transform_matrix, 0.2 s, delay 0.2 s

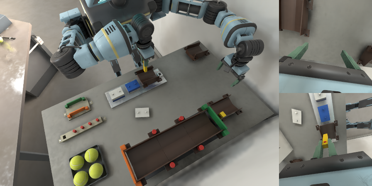R 408 -11 228, 0 1 -100, -100 0 0, 17. L 633 369 116, -1 -1 -100, -100 6 1, 110. Base. Camera 832 -209 794, -44 15 -89, 45 89 -7
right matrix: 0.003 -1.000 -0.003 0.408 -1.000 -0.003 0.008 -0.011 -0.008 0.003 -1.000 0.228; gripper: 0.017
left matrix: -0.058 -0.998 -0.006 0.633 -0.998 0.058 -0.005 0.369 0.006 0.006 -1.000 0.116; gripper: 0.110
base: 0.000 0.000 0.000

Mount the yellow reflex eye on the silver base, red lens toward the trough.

right matrix: 0.004 -1.000 0.000 0.394 -1.000 -0.004 0.014 0.082 -0.014 0.000 -1.000 0.181; gripper: 0.000
left matrix: -0.058 -0.998 -0.006 0.633 -0.998 0.058 -0.006 0.369 0.006 0.006 -1.000 0.116
